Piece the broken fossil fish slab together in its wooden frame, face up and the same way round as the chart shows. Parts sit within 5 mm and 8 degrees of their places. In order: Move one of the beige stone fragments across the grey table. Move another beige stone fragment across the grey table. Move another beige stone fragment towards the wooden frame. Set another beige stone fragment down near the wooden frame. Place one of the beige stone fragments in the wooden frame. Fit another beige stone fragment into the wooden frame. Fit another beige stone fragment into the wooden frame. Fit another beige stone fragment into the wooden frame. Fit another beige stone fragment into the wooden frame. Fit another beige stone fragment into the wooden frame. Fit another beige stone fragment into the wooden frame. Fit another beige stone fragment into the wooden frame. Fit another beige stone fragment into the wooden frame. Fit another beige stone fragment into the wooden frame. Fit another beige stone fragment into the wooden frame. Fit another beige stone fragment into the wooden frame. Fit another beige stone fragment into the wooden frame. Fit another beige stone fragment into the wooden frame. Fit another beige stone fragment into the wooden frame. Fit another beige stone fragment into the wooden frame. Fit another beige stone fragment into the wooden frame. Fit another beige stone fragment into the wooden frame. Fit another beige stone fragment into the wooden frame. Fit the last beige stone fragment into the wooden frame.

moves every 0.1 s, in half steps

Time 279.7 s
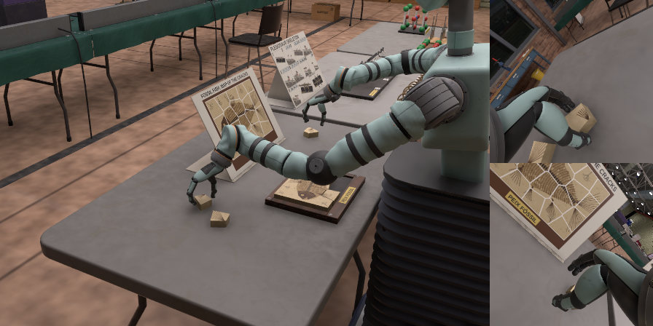C526 R564670684500600500416500554050t513508605i518571606m504571606e651618705 L470689572499600500586501552052t513493605i518429605m503428605e551646538

Lt500489500i500511500m500512500
L503498499t500492500i500505500m500506500
Lt500499499m500501499
Lt500492498i500505498m500503498
Lt501485497i500510498m500505498
L501498498t501483496i500511497m500506498
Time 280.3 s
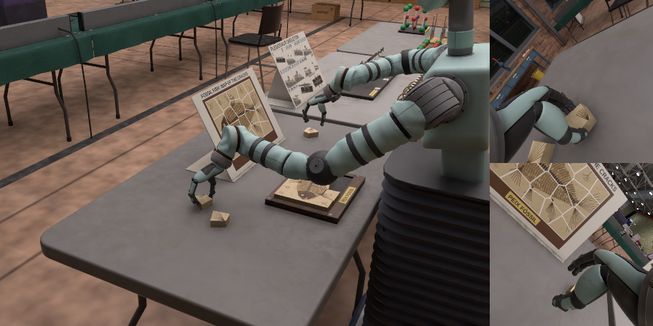C526 R564670684500600500416500554050t513508605i518571606m504571606e651618705 L470690572499600500586501552034t513485604i518439605m503438605e551646538

Lt501482497i499511498m500507499
L501496498
L501486498
L504476497500502500500t501482496
L510464498500510500500
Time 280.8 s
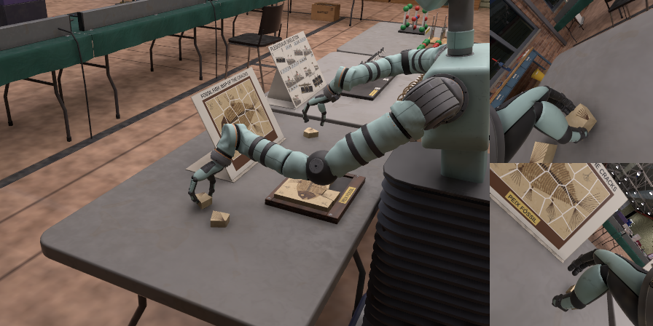C526 R564670684500600500416500554050t513508605i518571606m504571606e651618705 L470688572499600500586501551033t513484605i517439605m503438606e551646538

L518456500500522500500
L529454504500536500500e508512459
L542458506498548499500
L549468505499554497500
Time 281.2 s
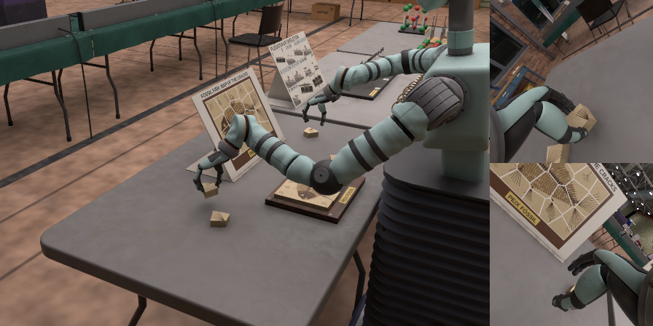C526 R564670684500600500416500554050t513508605i518571606m504571606e651618705 L476679573499600500596501528033t513484605i517439605m503438606e553650529

L549482505501556498500
L551490506501558498500
L553494507501558498500
L551496506501556498500
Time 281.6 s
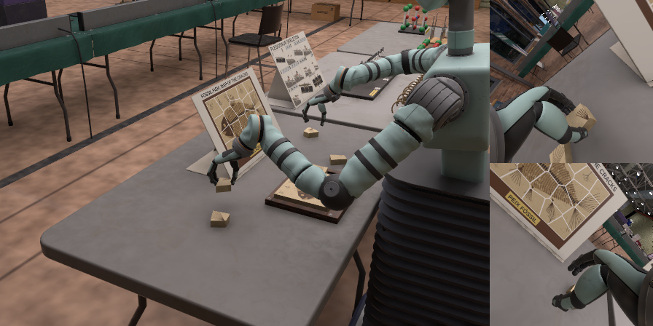C526 R564670684500600500416500554050t513508605i518571606m504571606e651618705 L485677574500600500599500490033t513484605i517439605m503438606e558653517

L551498506499556497500
L553498507499556497500e505490451
L553498507501556498500
L551498506501558498500
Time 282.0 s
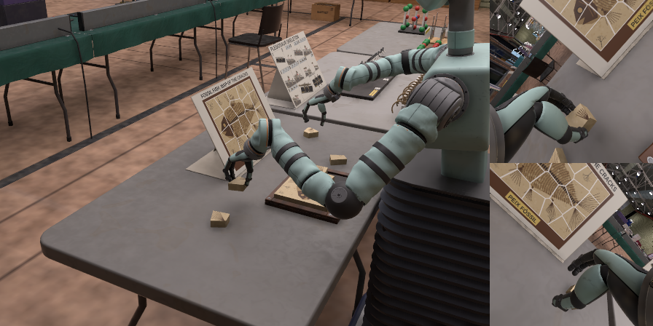C526 R564670684500600500416500554050t513508605i518571606m504571606e651618705 L498677576500600499584500445033t513484605i517439605m503438606e560652506

L551496506501558498500
L550496508501556498500t500483496i500512497m501507498
L550498508501556498500
L553496507501556498500
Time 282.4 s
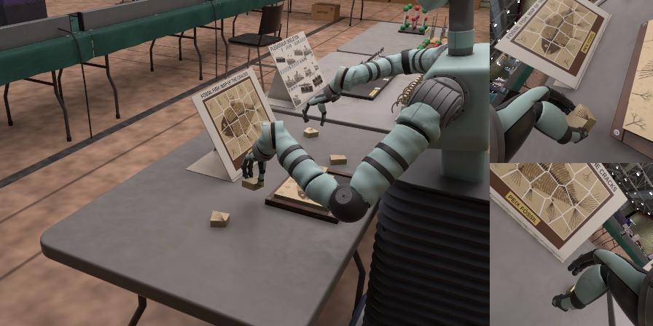C526 R564670684500600500416500554050t513508605i518571606m504571606e651618705 L509677578499600499553499415033t513484605i517440605m503438606e561650499

L553496507502556496500e499494493
L551498506501558498500
L550498508501558498500
L552496509501556498500
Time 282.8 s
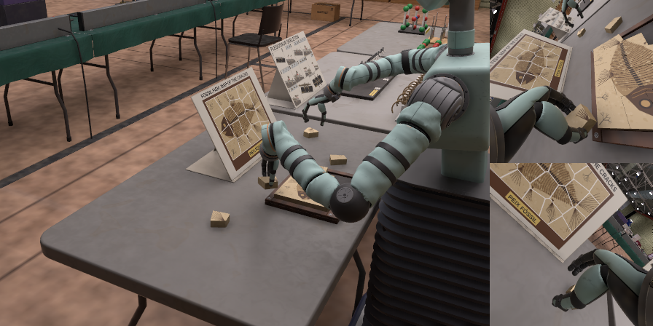C526 R564670684500600500416500554050t513508605i518571606m504571606e651618705 L520677580500600499512499401033t512484605i518440605m504438606e560648497

L553496507501556498500
L553496507499556497500e488496514
L550496508499556497500
L550498508501558498500
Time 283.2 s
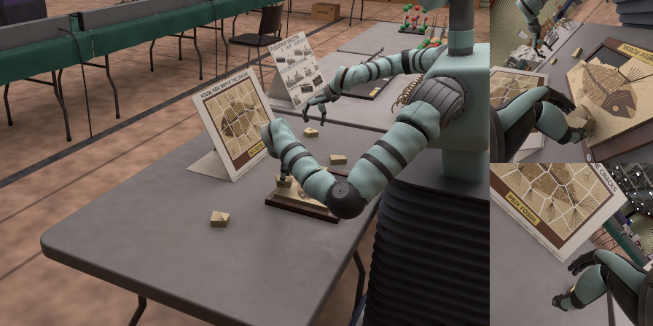C526 R564670684500600500416500554050t513508605i518571606m504571606e651618705 L531677581500600499470499405033t512484605i518440605m504438606e558647499

L550496508501558498500
L553496507501556498500
L553496507501556498500
L552498509498556499500
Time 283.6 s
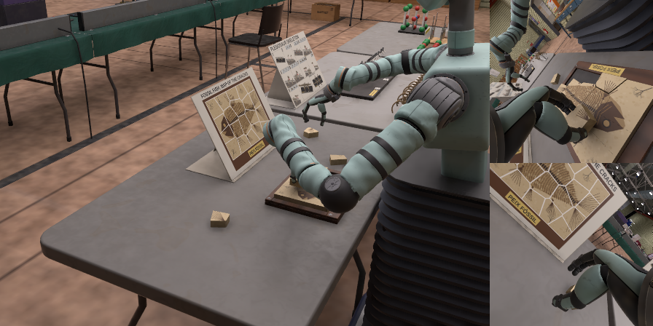C526 R564670684500600500416500554050t513508605i518571606m504571606e651618705 L543677583500600500432500426033t512484605i518440605m504438606e554645503

L552498509498556499500e483498536
L551496506501556498500
L551496506501556498500
L552496509498558499500
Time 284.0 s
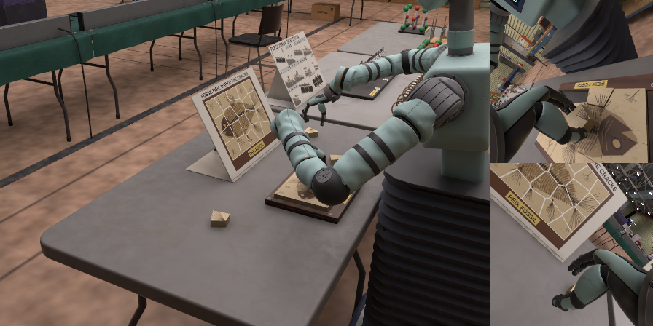C526 R564670684500600500416500554050t513508605i518571606m504571606e651618705 L554677585500600500408500461033t512484605i518440605m504438606e551644510

L552498509498558499500
L553498507501556498500
L551500506501554498500e491500547
L546506506500554500500
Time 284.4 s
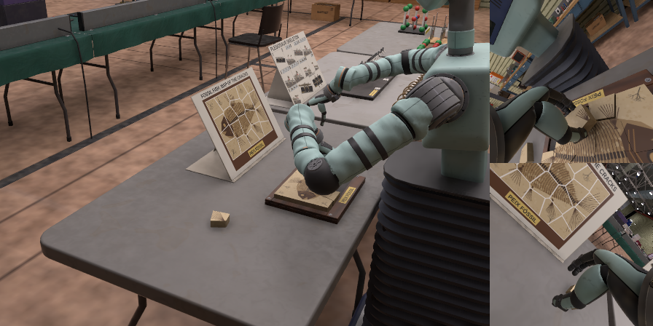C526 R564670684500600500416500554050t513508605i518571606m504571606e651618705 L565677587500600500400500504033t512484605i518440605m504438606e548642519

L538510504500552500500
L526506502500542500500
L513502500500528500500t502482496i500511498
L507500499500514500500
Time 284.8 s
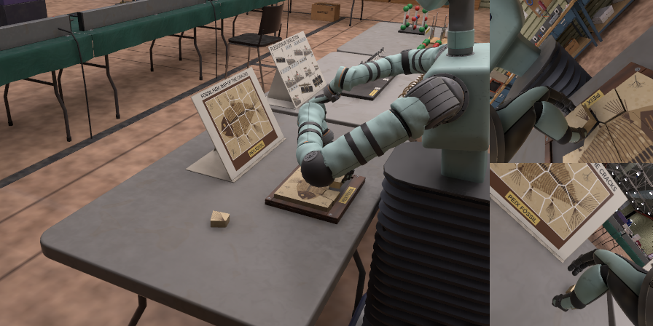C526 R564670684500600500416500554050t513508605i518571606m504571606e651618705 L571679588500600499406500535033t512484605i518440605m504438606e546641527

L503498499
hold
hold
L504500497499500497500
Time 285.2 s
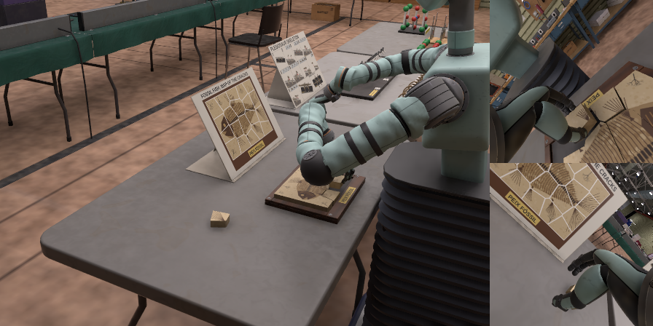C526 R564670684500600500416500554050t513508605i518571606m504571606e651618705 L571680588500600499407501537033t513484605i518440606m504438606e546641528

L506504497499502497500
L505510498
L503514499
L499510497
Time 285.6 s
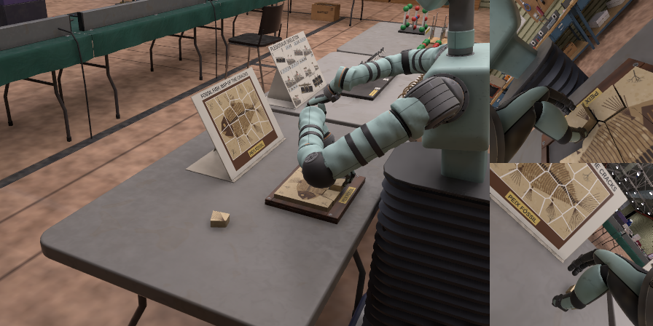C526 R565670684500600500416500554050t513508605i518571606m504571606e651618705 L572683587501600499407502538033t513484605i518440606m504438606e547643528

L495502497
L495500497
L497500496503502504500
L503502495508502515500
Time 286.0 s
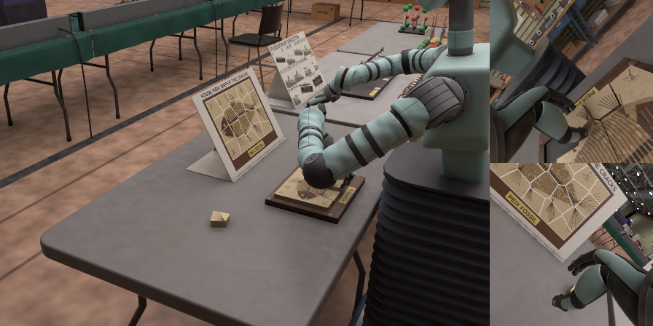C526 R564670684500600500416500554050t513508605i518571606m504571606e651618705 L570684587499600500408499539033t513484605i518440606m504438606e548643527

L508506493510500528500e516522486
L511508492512500533500
L512506495511500531500
L512502495510500521500
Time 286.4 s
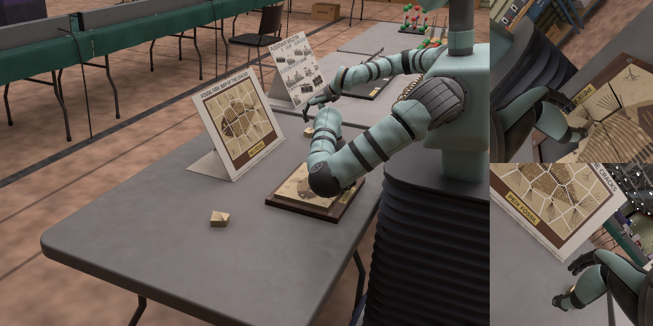C526 R565670684500600500416500554050t513508605i518571606m504571606e651618705 L572685586478597508410477537033t513484605i518440606m504438606e551648524

L510500494507500513500t502487497i499508498m500506498
L505500496503500506500t501496499i500503499m500502499
L502498496501500503500t500501500i500499500m500499500
Lt500501500i500498500m500498500
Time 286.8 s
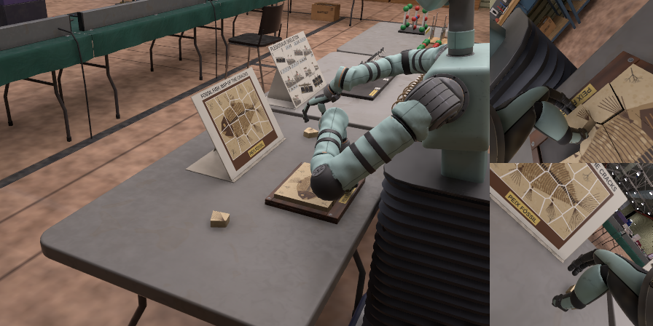C526 R564670684500600500416500554050t513508605i518571606m504571606e651618705 L572686586472595511412470537036t513486604i518439605m504437605e552649523

L501498498t500501500i500498500m500498500
Lt500502500i500498500m500497500
Lt500505500i500493500m500495500
Lt500506500i500493500m500495500
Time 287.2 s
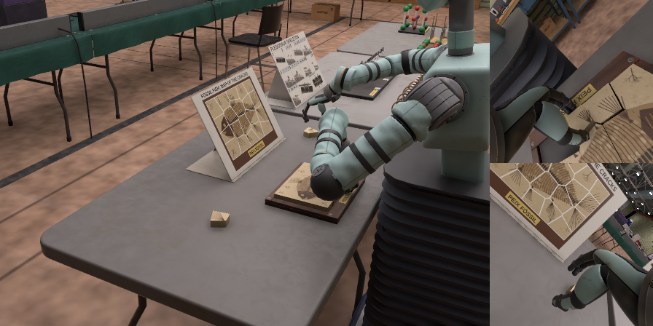C526 R564670684500600500416500554050t513508605i518571606m504571606e651618705 L572686586472595511412470537043t513490605i518435605m504433605e552649523

Lt499505500
Lt500501500i500496500
L500498500t500499500
L495498502i500496500m500498500
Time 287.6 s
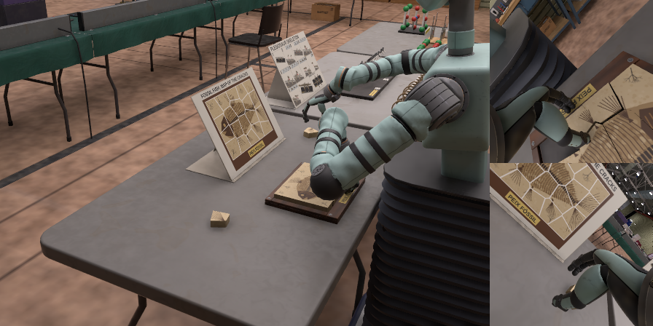C526 R565670684500600500416500554050t513508605i518571606m504571606e651618705 L572686586472595511412470537048t513492605i518431605m504431605e552649523

L489496503m500499500
L489496503
L492498503
Li500501500
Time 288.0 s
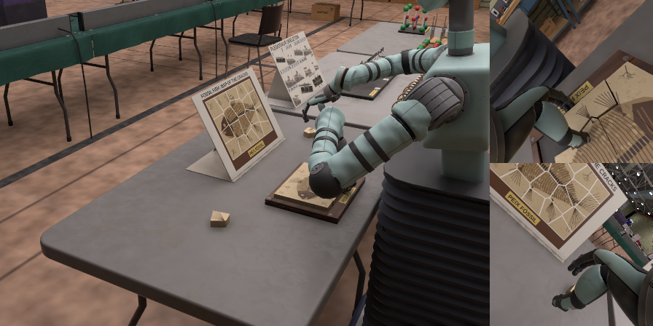C526 R564670684500600500416500554050t513508605i518571606m504571606e651618705 L570685587472596511412470537050t513491605i518428605m504430605e551648524

Li500502500m500501500
L502498496
L504498497i499502500
L504498497i500501500
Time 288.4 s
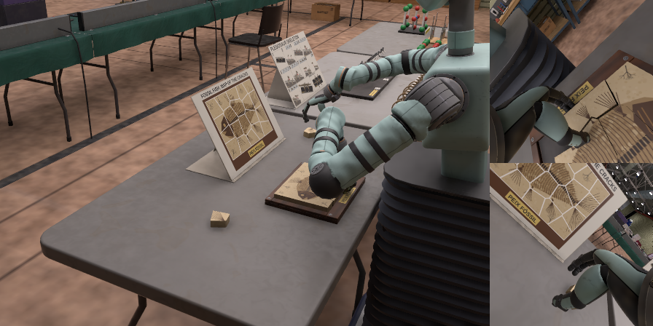C526 R564670684500600500416500554050t513508605i518571606m504571606e651618705 L570686587472595511412470537048t513491605i518430605m504430605e552648524

hold
hold
L501488498
L497480496501498498500
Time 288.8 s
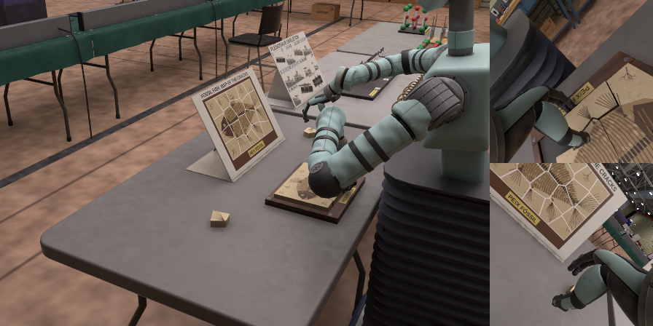C526 R565670684500600500416500554050t513508605i518571606m504571606e651618705 L570684587472595511412470536048t513491605i518431605m504431605e551647524

L482472491503488495500
L462466482505476491500t500502500i500497500m500497500e492484467
L437468470505464487500t500506500i500493500m500493500e496484446
L417474461505456482500e499482436
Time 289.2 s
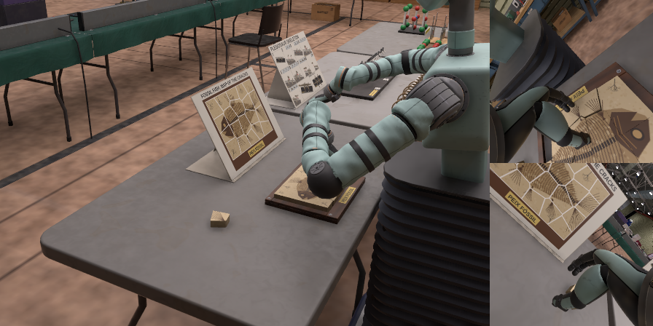C526 R565670684500600500416500554050t513508605i518571606m504571606e651618705 L560678582478597509404477515055t513494605i518426605m504426605e549644516

L405484457503452481500e501482442
L401492456501450480500e503482452
L401496456498450481500t500501500e501482464
L403498456498452483500e499482477
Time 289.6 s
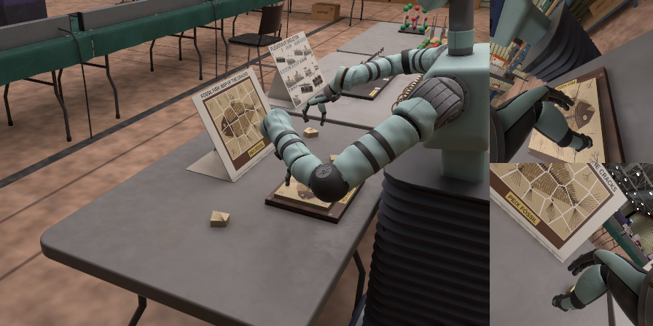C526 R564670684500600500416500554050t513508605i518571606m504571606e651618705 L538677572492600503403493478061t513497605i518424605m504424605e550639505

L403498456498452486500e494482486
L403498456497450489500e491482491
L403498456497450494500e490486497
L403496456497450496500e492486503
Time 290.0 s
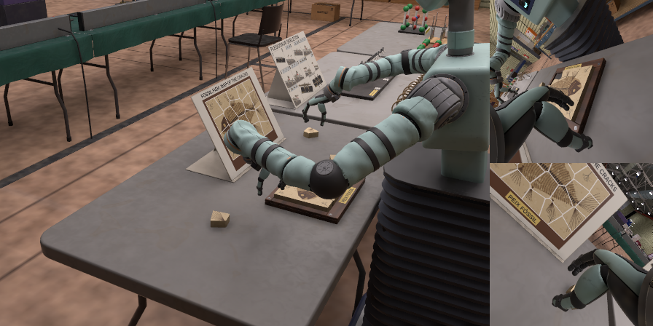C526 R564670684500600500416500554050t513508605i518571606m504571606e651618705 L516677562500600500418501443061t513498605i518424605m504424605e548636502

L405498457498450499500
L406500456499450502500
L406506456498450504500
L408514459498452504500
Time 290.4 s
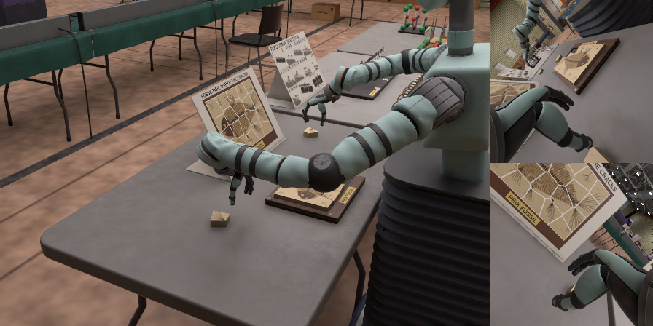C526 R564670684500600500416500554050t513508605i518571606m504571606e651618705 L495678552501600500445501417061t513497605i518424605m504424605e546632504

L421520466499452502500
L438522472498452504500
L464516483498462504500
L488508494498476504500
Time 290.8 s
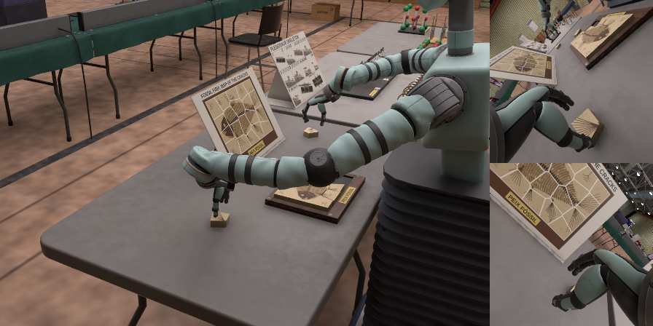C526 R564670684500600500416500554050t513508605i518571606m504571606e651618705 L483683547501600501473501404061t513497605i518424605m504424605e543631508

L498502499498488504500
L502498501499496502500
hold
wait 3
L504498500
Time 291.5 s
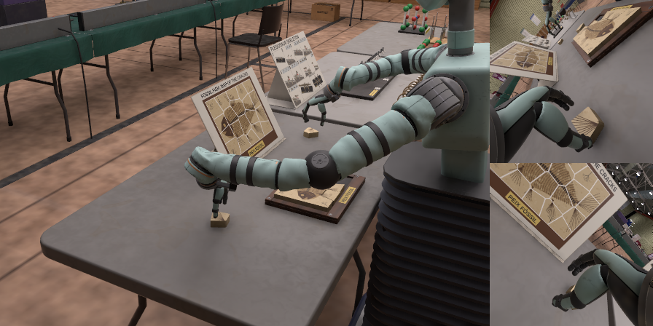C526 R564670684500600500416500554050t513508605i518571606m504571606e651618705 L483683547500600500476500403061t513497605i518424605m504424605e544632506

hold
L504496502
hold
hold
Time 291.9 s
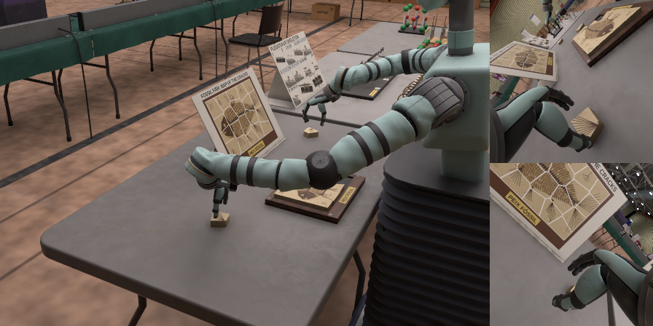C526 R564670684500600500416500554050t513508605i518571606m504571606e651618705 L483683547500600500476500403061t513497605i518424605m504424605e544632506

L503510499
L503524499
L503526499
L503522499t500497500i500503500m500503500
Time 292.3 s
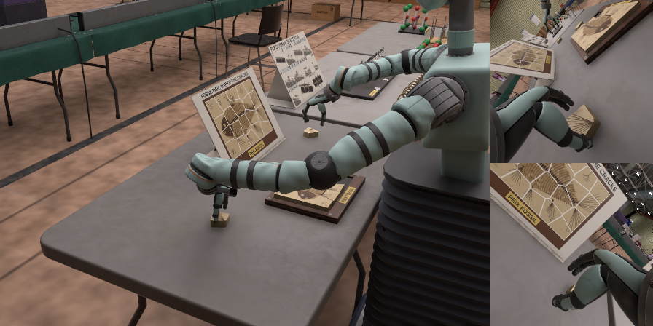C526 R564670684500600500416500554050t513508605i518571606m504571606e651618705 L483688547500600500476500403061t513497605i518424605m504424605e544633508

L504514500t500492500i500508500m500508500
L503504499t500488500i500512500m500512500
L503498499t500489500i500511500m500511500
Lt500496500i500503500m500501500
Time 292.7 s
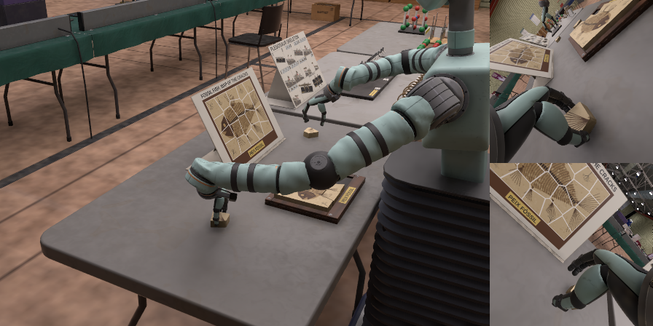C526 R564670684500600500416500554050t513508605i518571606m504571606e651618705 L483690547500600500476500403044t513490605i518433605m504432606e544634509

Lt500490499i500504499m500502499
L503498499t501483497i499508498m500504498
Lt501483497i499509498m500506498
Lt501482497i499512499m500508499
L502494501
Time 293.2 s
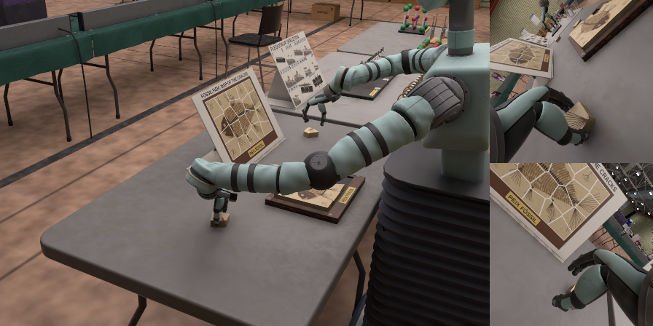C526 R564670684500600500416500554050t513508605i518571606m504571606e651618705 L483690547500600500476500403041t513487604i517434605m503433605e545634509

L503486499
L506476501500502500500i500511498
L514464507500508500500
L527456517500518500500
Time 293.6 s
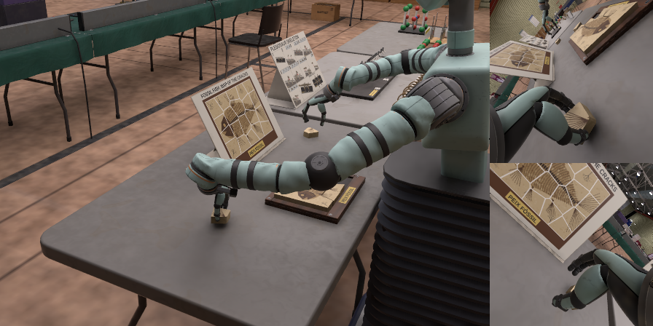C526 R564670684500600500416500554050t513508605i518571606m504571606e651618705 L484686548500600500474500404041t513487605i517435605m503433606e545633507

L548452534500530500500
L565454548500542500500
L578468554500548500500
L582480558501548498500
